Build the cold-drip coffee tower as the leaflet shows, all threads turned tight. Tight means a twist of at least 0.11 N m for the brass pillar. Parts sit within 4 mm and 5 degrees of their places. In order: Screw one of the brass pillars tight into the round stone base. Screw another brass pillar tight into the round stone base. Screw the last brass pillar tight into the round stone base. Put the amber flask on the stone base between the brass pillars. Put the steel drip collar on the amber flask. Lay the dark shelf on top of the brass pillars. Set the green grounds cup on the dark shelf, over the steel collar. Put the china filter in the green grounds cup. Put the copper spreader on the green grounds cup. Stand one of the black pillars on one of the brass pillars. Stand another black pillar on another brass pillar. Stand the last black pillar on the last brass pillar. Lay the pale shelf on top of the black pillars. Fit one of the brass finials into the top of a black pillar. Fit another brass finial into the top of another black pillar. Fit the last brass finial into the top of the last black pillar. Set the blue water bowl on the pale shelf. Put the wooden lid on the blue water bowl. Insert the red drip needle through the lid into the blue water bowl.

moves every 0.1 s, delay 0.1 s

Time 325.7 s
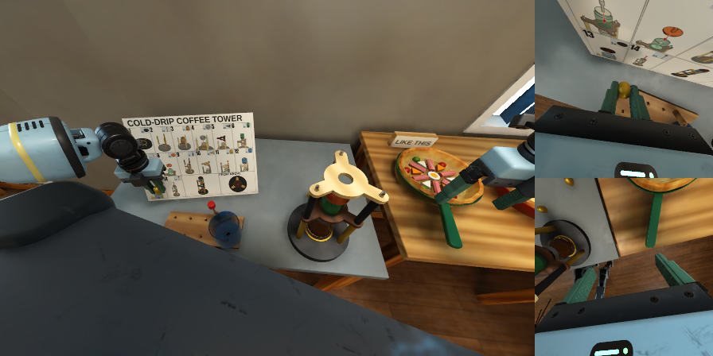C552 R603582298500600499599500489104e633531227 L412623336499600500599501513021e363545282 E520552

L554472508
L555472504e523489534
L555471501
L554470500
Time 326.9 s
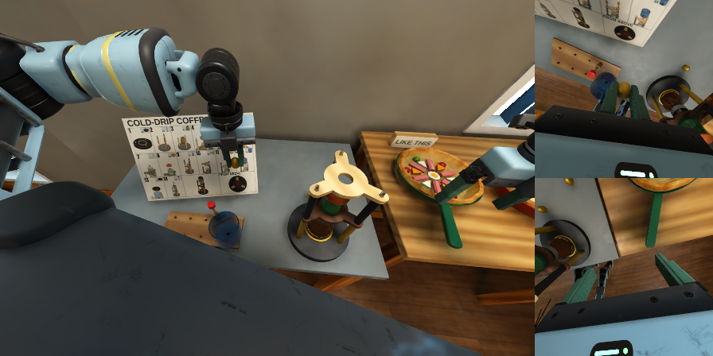C552 R603582297500600499599500489104e633531227 L486583328499600500599501513021e407526319 E520552

L549472475e547480509
L547472470e546479505
L545472468e546480502
L545473467e547481498
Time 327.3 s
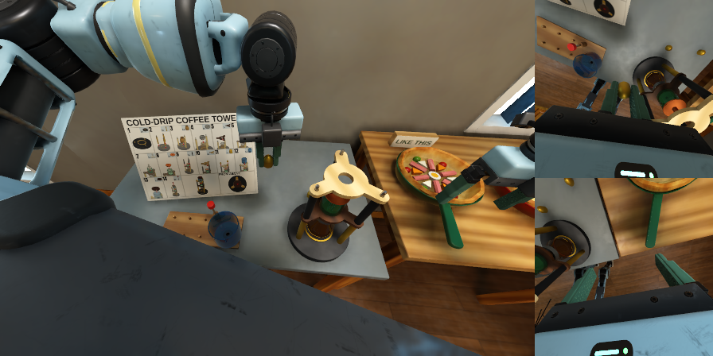C552 R603582297500600499599500489104e633531227 L504572316500600500599500513021e427517322 E520552

L544474467e549480494
L542476468500500500500e547481491
L531491477
L519506486
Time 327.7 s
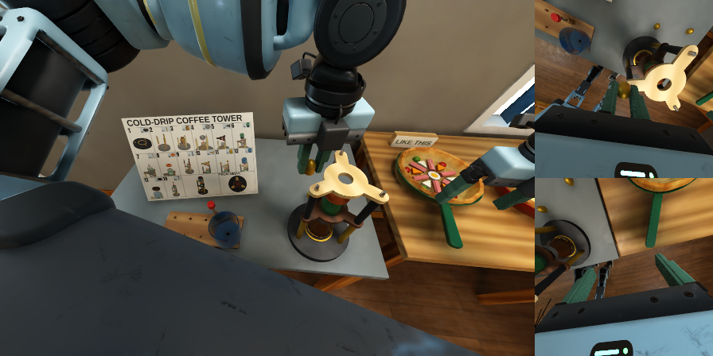C552 R603582298500600499599500489104e633531227 L522563304499600500599501513021e446510319 E520552

L508512495
L502508499
L500507500
L500506500
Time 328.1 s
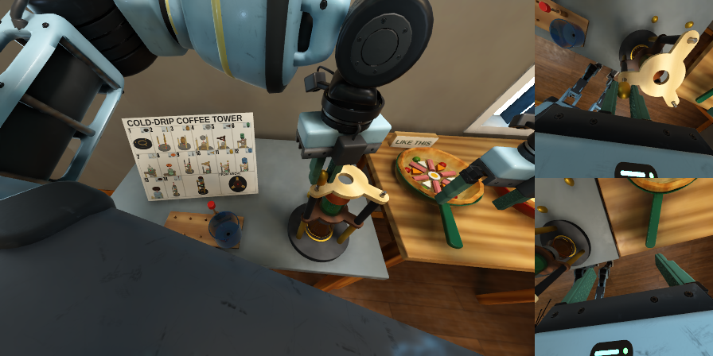C552 R603582297500600499599500489104e633531227 L524568302500600500599500513021e449512319 E520552

L500504500
hold
hold
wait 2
L500501501
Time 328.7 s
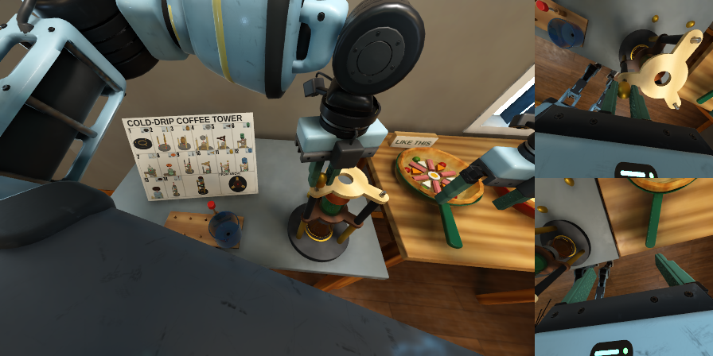C552 R603582298500600499599500489104e633531227 L524569302500600500599500513021e449513320 E520552

L500503501
L500504500
L499505500
L499505500
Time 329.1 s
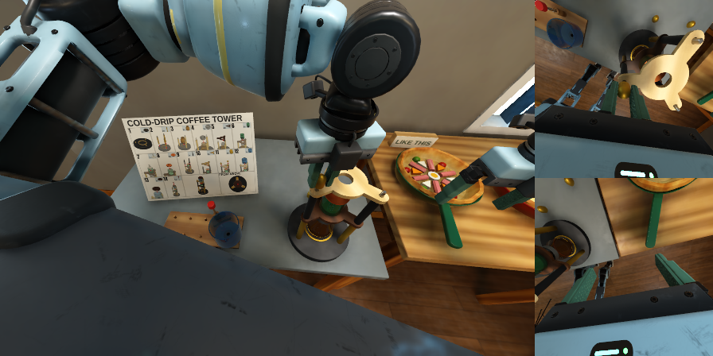C552 R603582297500600499599500489104e633531227 L524571302500600500599500513021e449514320 E520552

L500506500
L500507500
L500507500
L500507500
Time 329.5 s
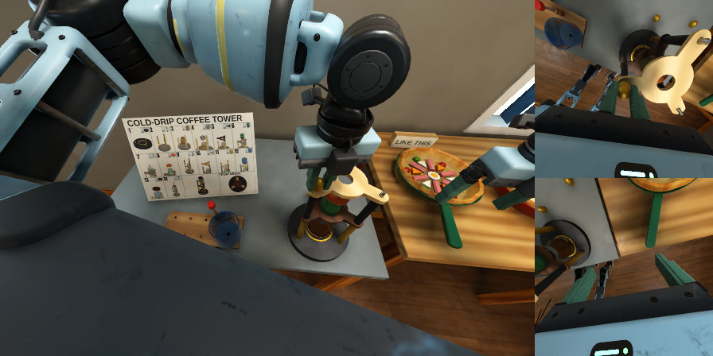C552 R603582297500600499599500489104e633531227 L524573302500600500599500513021e449515320 E520552

hold
hold
hold
L500500500500500500511
hold
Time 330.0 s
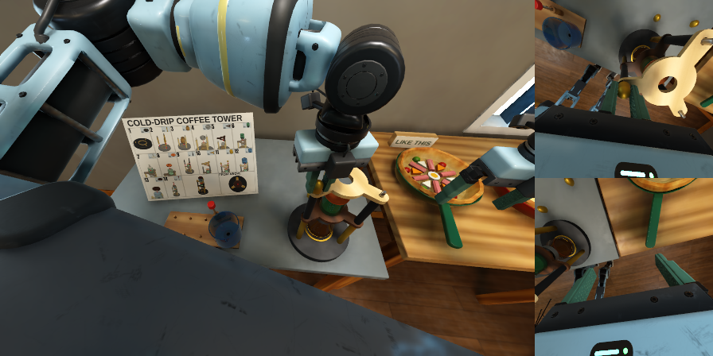C552 R603582297500600499599500489104e633531227 L524574302500600500599500513021e449516321 E520552

hold
hold
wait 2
L500486500
L499473501
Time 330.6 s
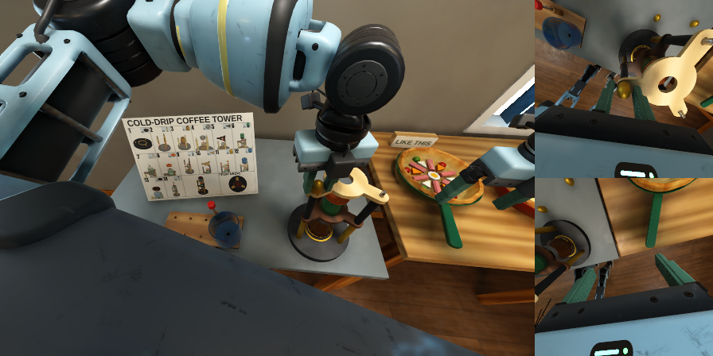C552 R603582297500600499599500489104e633531227 L524574302500600500599500513032e449515320 E520552

L495470510e491486496
L490479522500499500500e486490498
L489502536
L491526546500499500512
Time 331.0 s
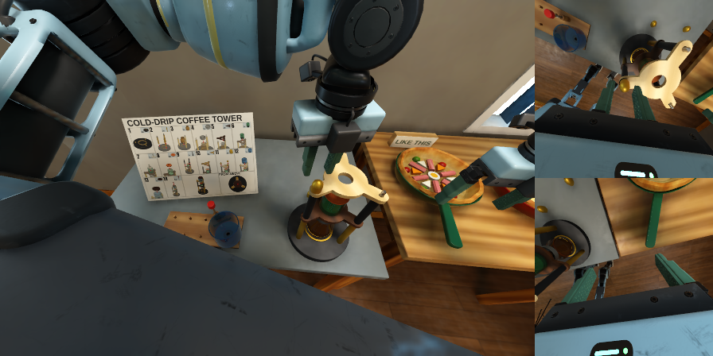C552 R603582298500600499599500489104e633531227 L521563309500600500599500514032e444512320 E520552

L498541548500499500500
L505545545500499500500
L513546540500499500500
L518544536501499499500e521524503
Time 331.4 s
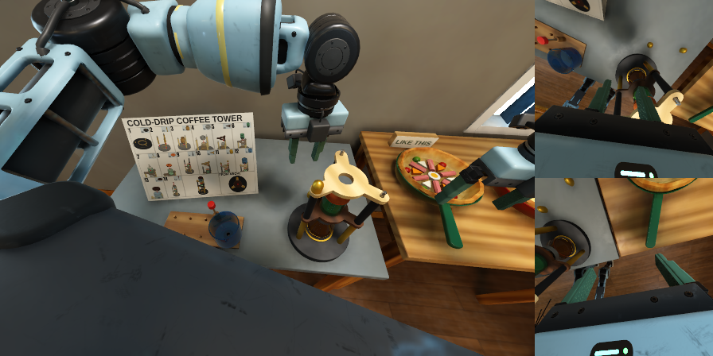C552 R603582297500600499599500489104e633531227 L521581329500600499599500516044e445525324 E520552

L518536528501499499500
L515525518
L509513508
hold
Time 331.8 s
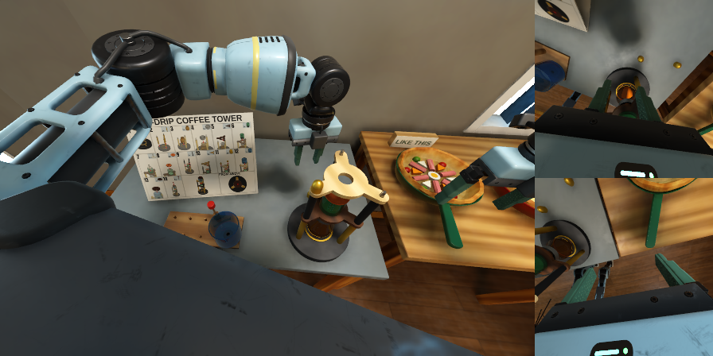C552 R603582297500600499599500489104e633531227 L527595340500600500599500517044e452532324 E520552

hold
hold
B501500499
B506499490
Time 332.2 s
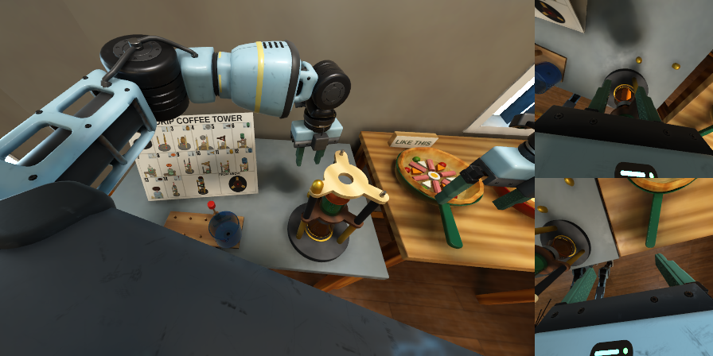C552 R603582297500600499599500489104e633531227 L527595340500600500599500517044e452532324 E520552

B516498473
B526497455
B533496444
B536495440
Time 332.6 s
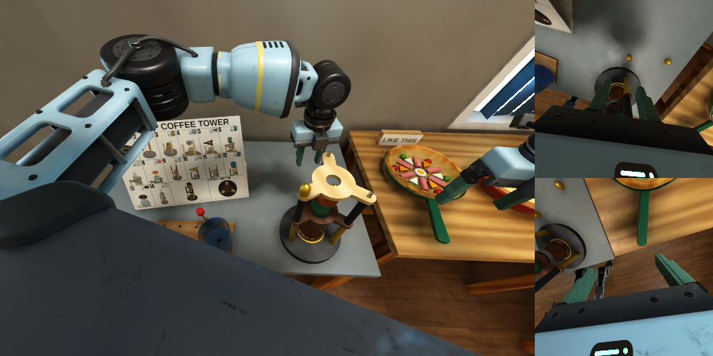C552 R603582297500600499599499489104e633531227 L527595340501600500599499517044e452532324 E520552

B534495443
B527496453
B517498470
hold
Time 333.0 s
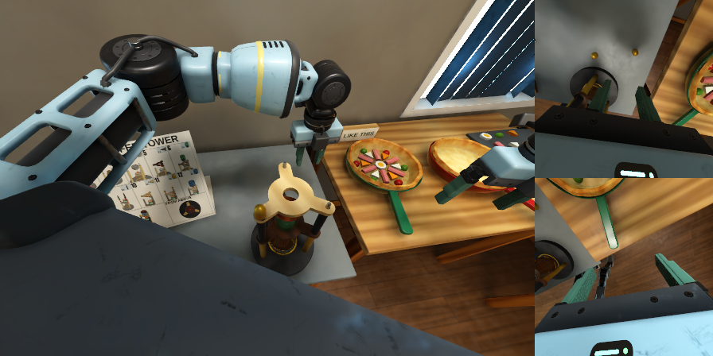C552 R603582297500600499599500489104e633531226 L527595340500600500599500517044e453531324 E520552

hold
hold
hold
hold
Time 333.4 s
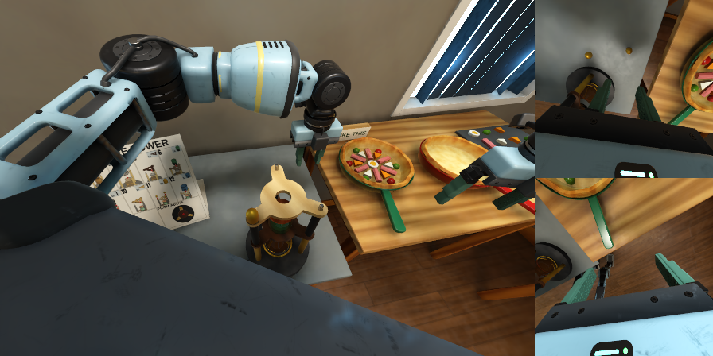C552 R603582298500600499599500489104e633531227 L527595340501600500599499517044e453532324 E520552

hold
hold
hold
hold
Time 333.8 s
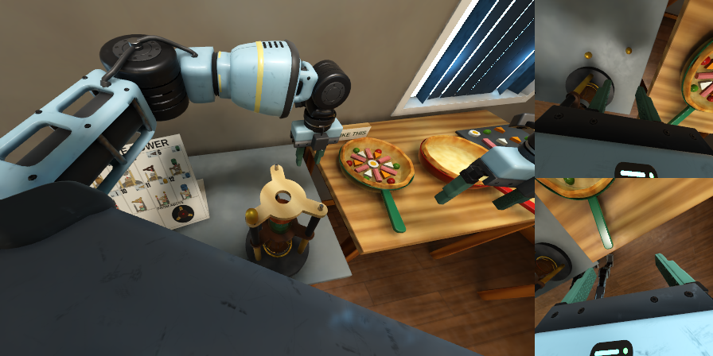C552 R603582297500600499599500489104e633531227 L527595340500600500599500517044e452532324 E520552

L500502501
L500511503
L500522506
L501536510
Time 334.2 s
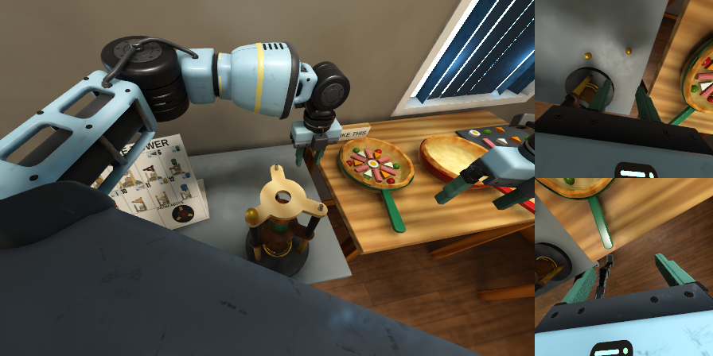C552 R603582297500600499599500489104e633531227 L527598341500600500599500517044e453535324 E520552

L502546514
L501552515500499500500e510528498
L501551514e512527497
L501548512e512527496
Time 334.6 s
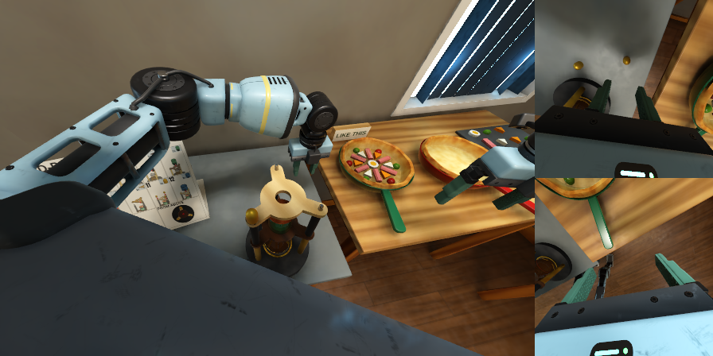C552 R603582298500600499599500489104e633531227 L528621347500600500598500518044e457547323 E520552

L501544509
L501534506
L500525501
L500512500
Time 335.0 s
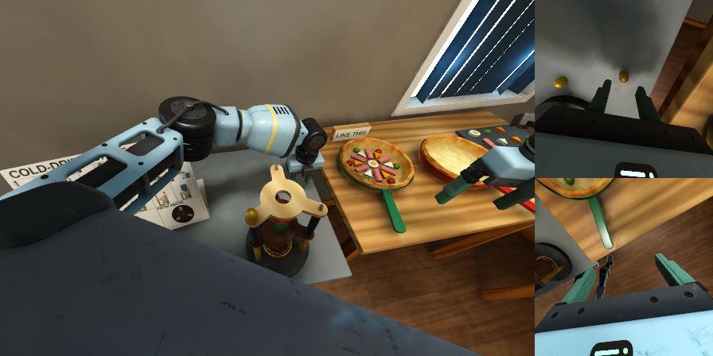C552 R603582297500600499599500489104e633531227 L528637350500600500598500518044e461556321 E520552

hold
hold
hold
L500510499
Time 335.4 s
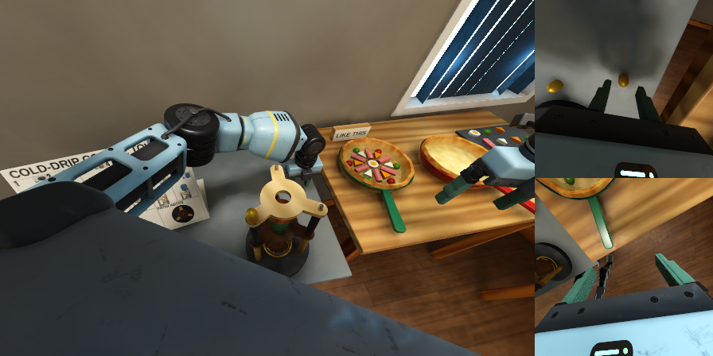C552 R603582297500600499599500489104e633531227 L528637350500600500598500518044e461557321 E520552

L500520499
L499524499
L499520501
L500513500
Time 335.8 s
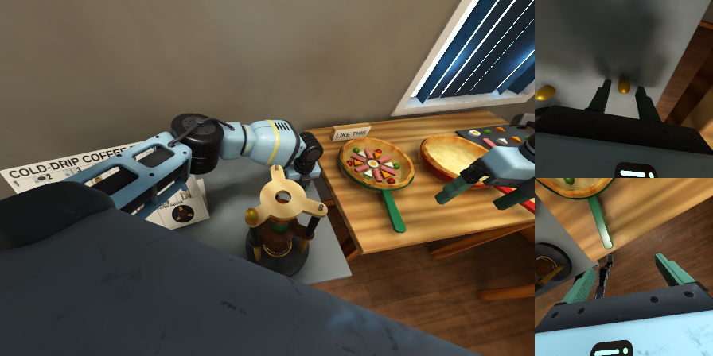C552 R603582297500600499599500489104e633531227 L527646350500600500598500518044e463563319 E520552

hold
hold
L500499500501500500475
hold
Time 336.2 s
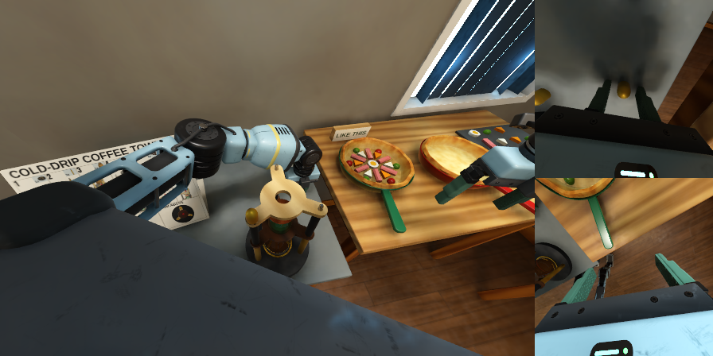C552 R603582297500600499599500489104e633531227 L528647349500600501598500518044e463563319 E520552

L500500500500500500500
hold
hold
hold
L500489499500500500496e498490503
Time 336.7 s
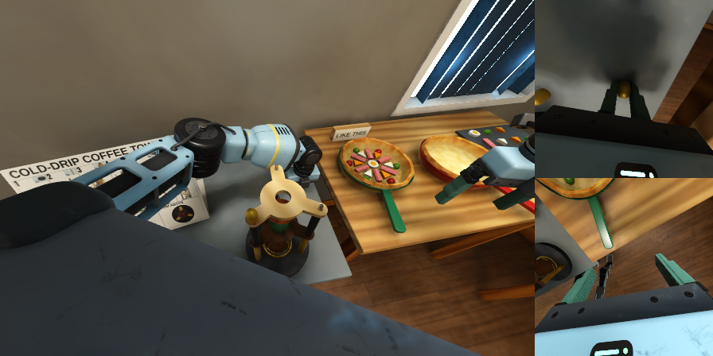C552 R603582297500600499599500489104e633531227 L528647350500600501598500518021e463563319 E520552

L500477498e494482506
L499470495
L498469489
L499461483
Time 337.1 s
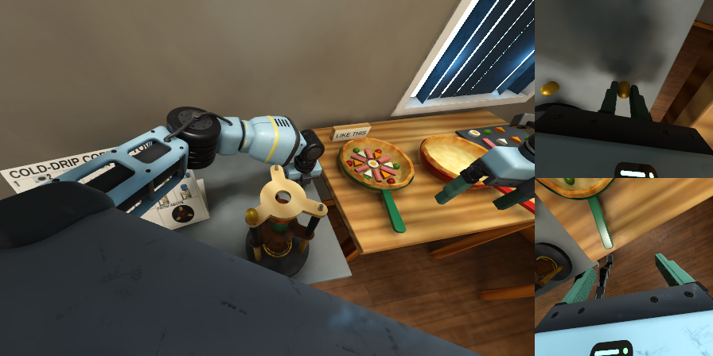C552 R603582297500600499599500489104e633531227 L528638348500600501598499518021e459555322 E520552

L498455477e485470507
L498450472e486466506
L497448470e487467504
L497447469e489467501
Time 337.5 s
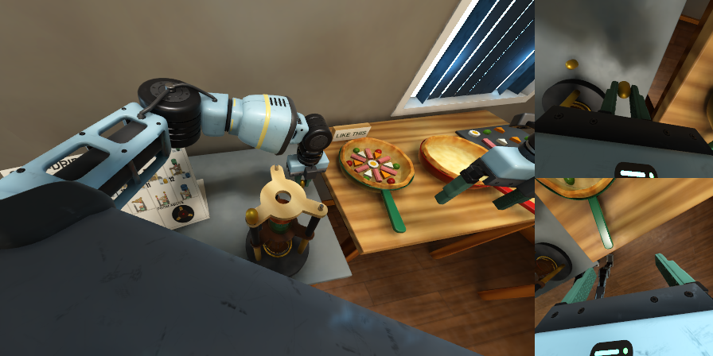C552 R603582297500600499599500489104e633531227 L527615335501600501598499518021e452541324 E520552

L498446470e492468499
L498446470e494469498
L497448469e495472497
L498446470e496470495
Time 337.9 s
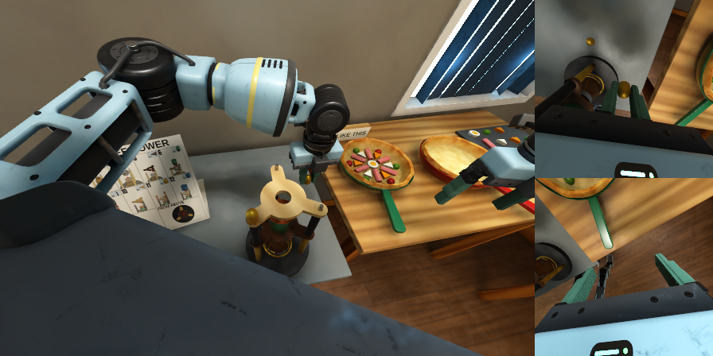C552 R603582297500600499599500489104e633531227 L526592322501600501598499518021e449528324 E520552

L498446469e498469493
L498451466e500471492
L498454462e502471491
L496463455e505476490
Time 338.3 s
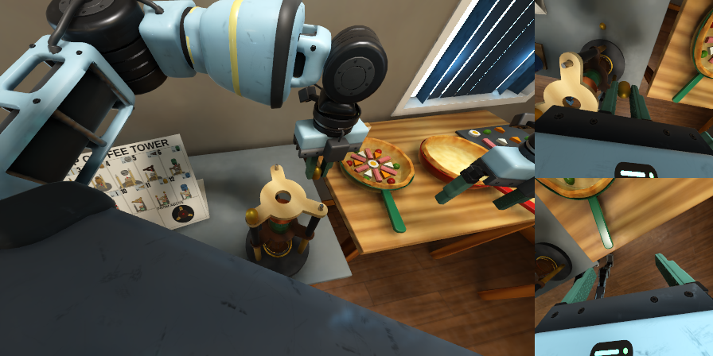C552 R603582297500600499599500489104e633531227 L525572309501600501598499518021e449515320 E520552

L496472452e506478490
L497493464
L499506479
L499513491
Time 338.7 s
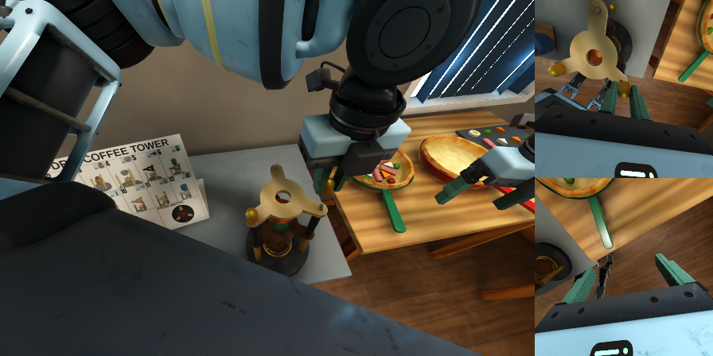C552 R603582298500600499599500489104e633531227 L524564292501600501598499518021e451509318 E520552

L500509498
L500507501
L500506500
hold
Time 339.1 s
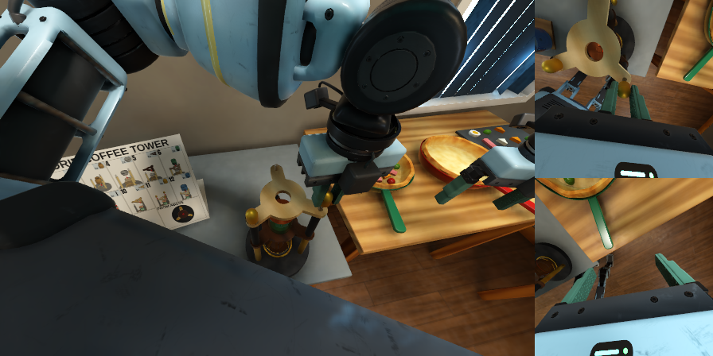C552 R603582297500600499599500489104e633531227 L524568291501600500598499518021e452511318 E520552

hold
hold
L501501501
L501502501
L500504500
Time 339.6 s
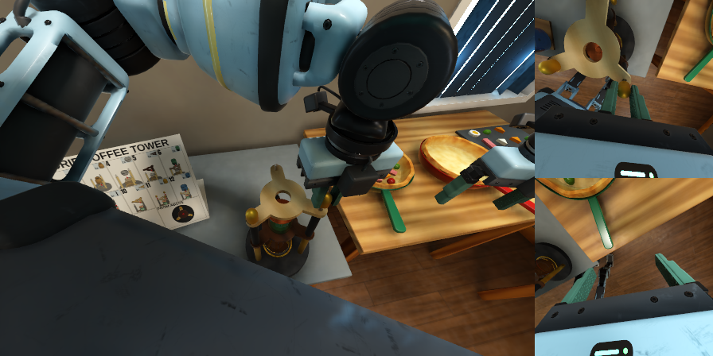C552 R603582297500600499599500489104e633531227 L524569291501600500598499518021e452511318 E520552

L500504500
L500504500
L500505500
L500507500
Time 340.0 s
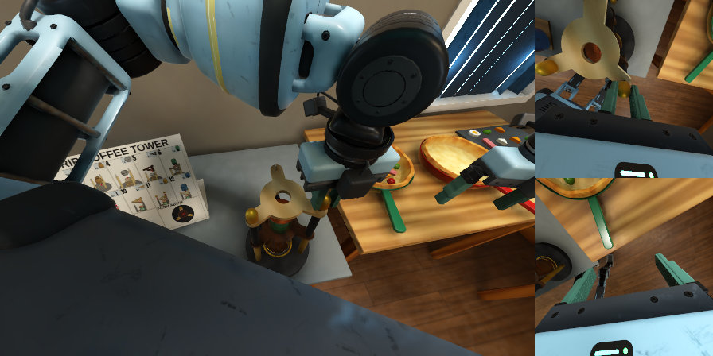C552 R603582297500600499599500489104e633531227 L524571291501600500598499518021e452512319 E520552

L500507500
L500507500
L500506500
L500504500
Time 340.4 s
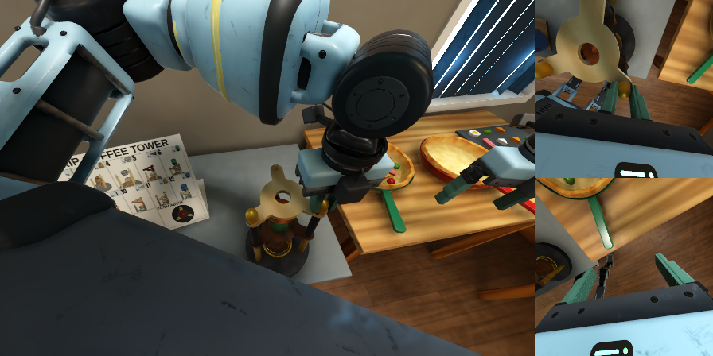C552 R603582297500600499599500489104e633531227 L524574291501600500598499518021e452514319 E520552

hold
hold
L500500500500500500511
hold
hold
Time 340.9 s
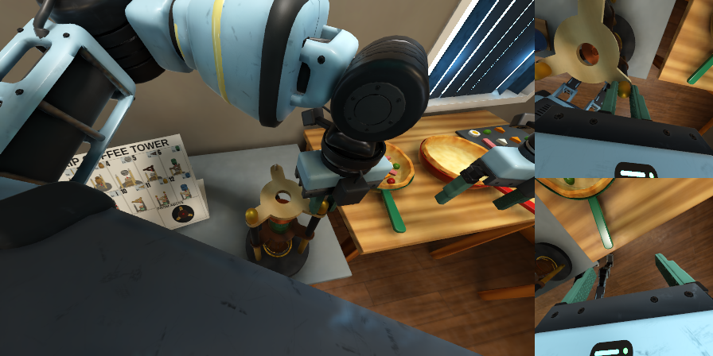C552 R603582297500600499599500489104e633531227 L524574291501600500598499518031e452514319 E520552

hold
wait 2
L500487500
L501474502
L503470511498499499500
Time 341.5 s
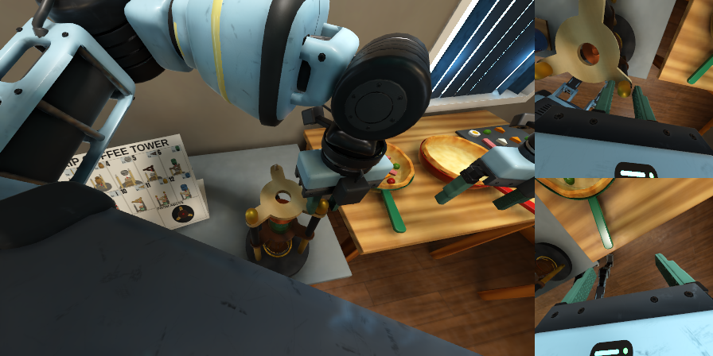C552 R603582297500600499599500489104e633531227 L524570291501600500598499518032e452512318 E520552

L505478523495498498500e491496500
L506499538493497497500
L505521547491496497504
L500536547490496497500
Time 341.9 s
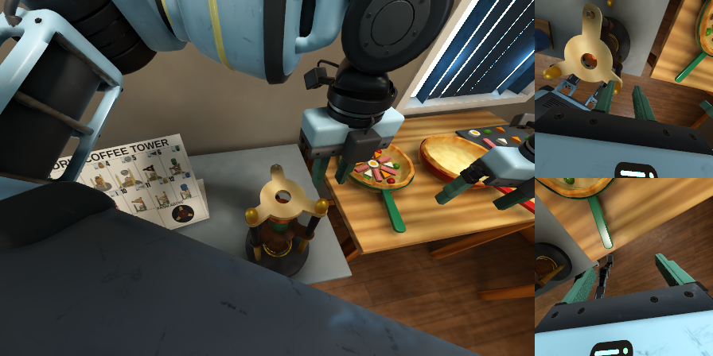C552 R603582297500600499599500489104e633531227 L526567306505599490597498522036e447516321 E520552

L495542543490496497500
L491546538491496497500
L488548534492496497500e485535507
L485550531492497497500e484532504
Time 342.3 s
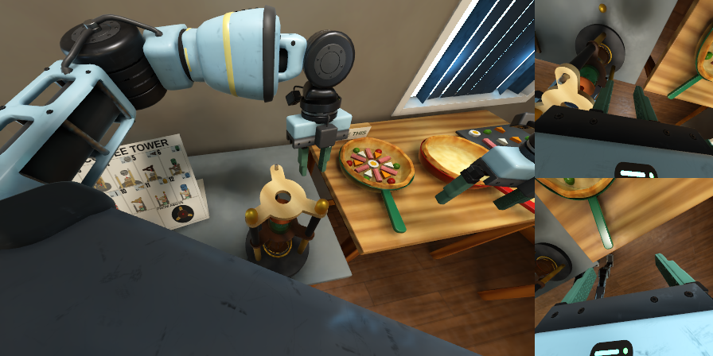C552 R603582297500600499599500489104e633531227 L523584321509597478596497528036e441533325 E520552

L483551528492497497500e484533502
L481552525492497498500e486533501
L478553523493497498500e488533500
L475552521493497498500e487532498
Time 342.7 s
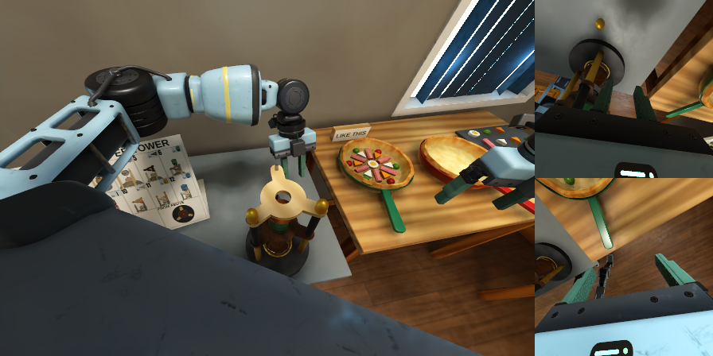C552 R603582297500600499599500489104e633531227 L515607333514593466595497532036e435547326 E520552

L472550519493497498500e488530496
L470551516493497499500e490530495
L470549515493497499500e493529494
L471545512494498499500e495526494
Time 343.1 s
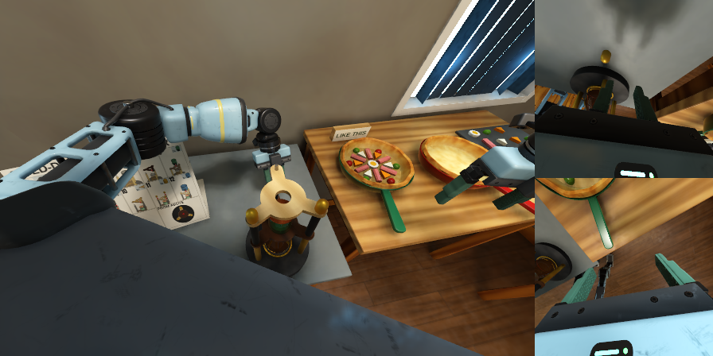C552 R603582297500600499599500489104e633531227 L503630341518589457593499537036e431561324 E520552

L475537507496498499500
L484525495498499499500
L492515485
L498507488500500500500
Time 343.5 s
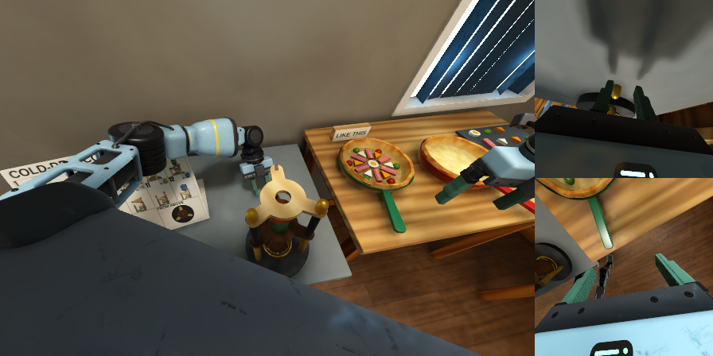C552 R603582297500600499599500489104e633531227 L493644342520586452592499538036e427568322 E520552

L499502496
hold
hold
L504500491
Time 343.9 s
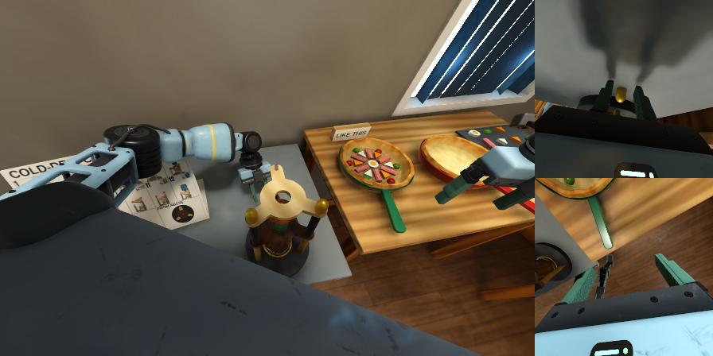C552 R603582297500600499599500489104e633531227 L493645340520586452592499539036e426568321 E520552

L508501482
L508503479
L507502482
L504501489
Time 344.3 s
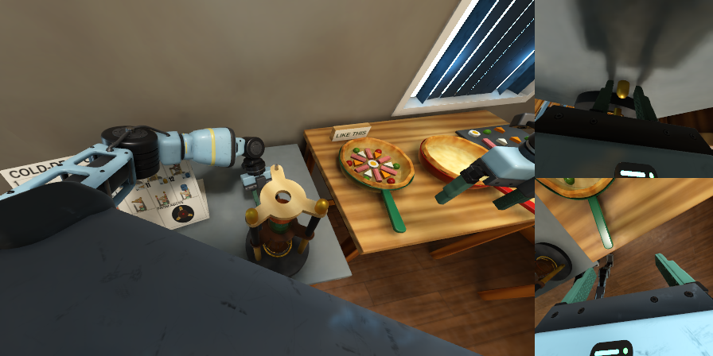C552 R603582297500600499599500489104e633531227 L496646332520586453592500539036e424569321 E520552

hold
hold
L500500501500500500483
hold
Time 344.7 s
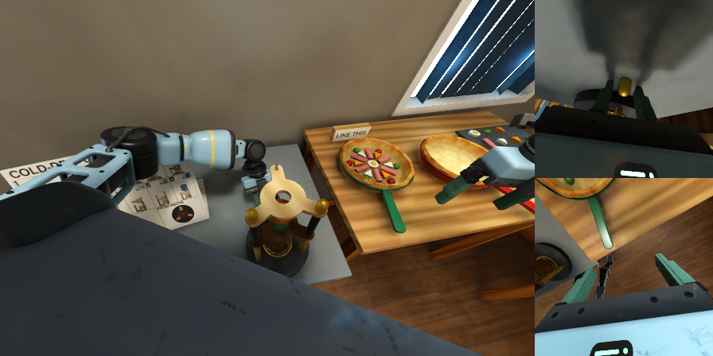C552 R603582297500600499599500489104e633531227 L496646331520586452592500539028e424569321 E520552

hold
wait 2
L501500500500500500497
hold
L500500500
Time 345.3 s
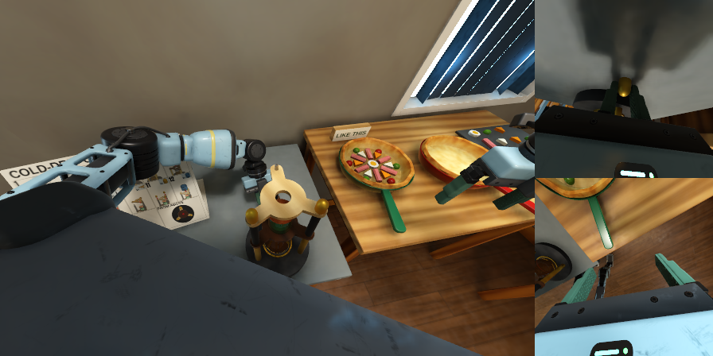C552 R603582297500600499599500489104e633531227 L497646331520586452592500539022e424569321 E520552

hold
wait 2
L496496509500500500496
L492492519
L492491527
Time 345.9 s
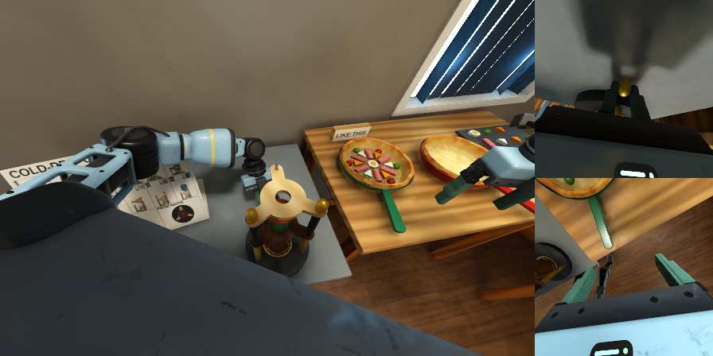C552 R603582297500600499599500489104e633531227 L494644336520586453592499539022e424568321 E520552

L494491528e512493503
L500482521
L507471509
L507458496
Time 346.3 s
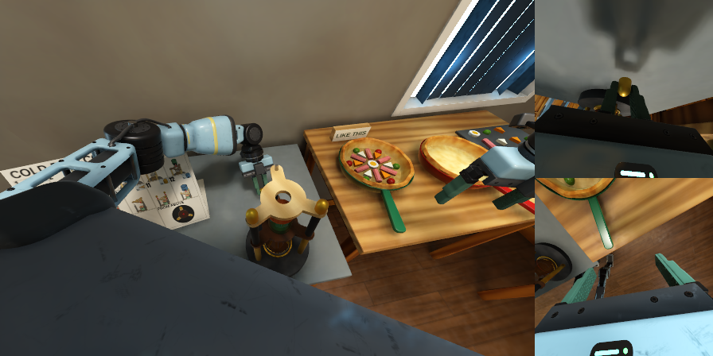C552 R603582298500600499599500489104e633531227 L495637343520586452592500539022e428564323 E520552

L506446488
L504441484e484470504
L504441484e487469503
L505440484e490471502
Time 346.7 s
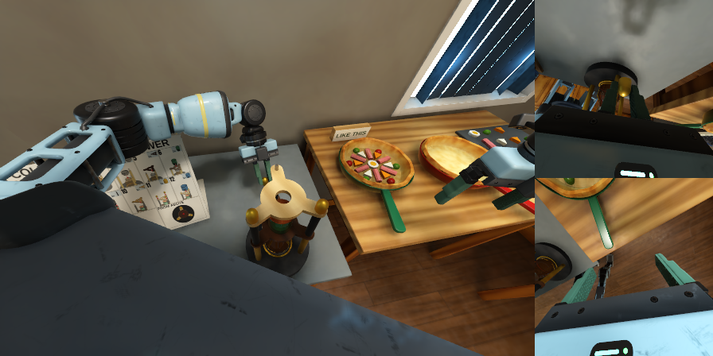C552 R603582297500600499599500489104e633531227 L497612338520586453592499539022e421551324 E520552

L505441484e494473501
L505440484e496473500
L505441484e497473499
L505441484e500474499
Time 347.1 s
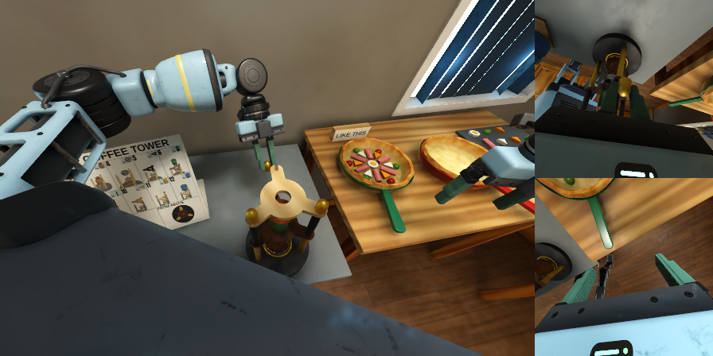C552 R603582297500600499599500489104e633531227 L500582330521586453592499539022e418539324 E520552

L505442483e503474499
L508447474e503475498
L510458467e504479498
L508481472
